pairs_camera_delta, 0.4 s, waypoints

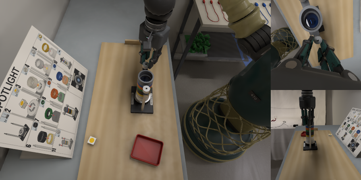R 52 -116 594, -5 52 85, -79 -54 28, 24. Camera 655, 5 -52 -85

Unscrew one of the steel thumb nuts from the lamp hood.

position x=-16 y=-4 z=+1 rotation rx=+2.0 ry=-24.6 rz=-39.9 grip=-7
